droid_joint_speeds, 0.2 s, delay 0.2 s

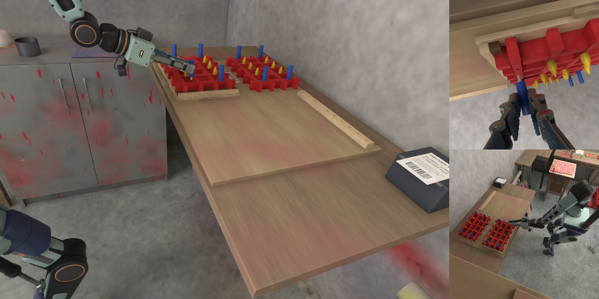R joints -68 41 -21 121 -126 44 -8, 549 329 967, 92 8 -39, -9 100 -1, 15. Torso joints 362. Base. Camera 328 -466 1273, 35 73 -59, 93 -36 10

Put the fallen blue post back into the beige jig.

[0.02, 0.05, 0.02, -0.01, -0.02, 0.03, 0.05, 1.00, 0.000, 0.000, 0.000, 0.00]
